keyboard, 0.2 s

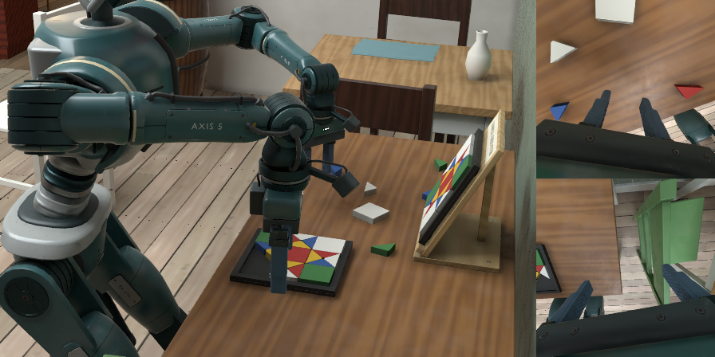R 33 598 1042, 0 100 0, -9 0 -100, 110. L 120 753 1703, 0 100 -1, -80 0 -59, 47. Base. Camera 818, 1 41 91, 100 -2 0

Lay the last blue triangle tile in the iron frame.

L> d20 w51 e8
